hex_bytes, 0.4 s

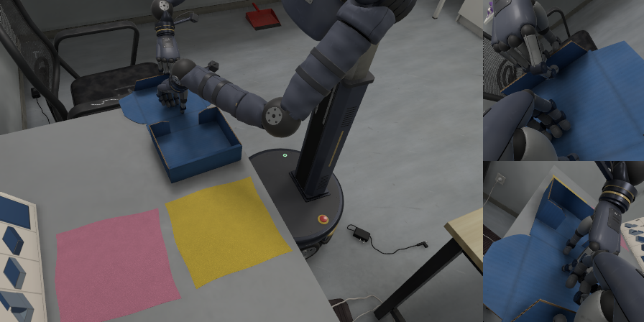R -181 793 1014, 3 98 -18, 22 -18 -96, 22, tips 16 21 106, 17 72 108, 6 44 74, -10 40 66, -21 39 60. L -159 814 897, 3 100 -4, 56 -5 -83, 29, tips 15 -25 125, 21 -71 125, 4 -69 125, -13 -69 121, -28 -70 109. Base. Camera 1633, 4 77 64, 100 -6 0

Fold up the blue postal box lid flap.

803803801800800800CB6800800800800800800800800800800800800800800800800800800800800800A1580080080080182D80B7FD80E800800800800800800800800800800
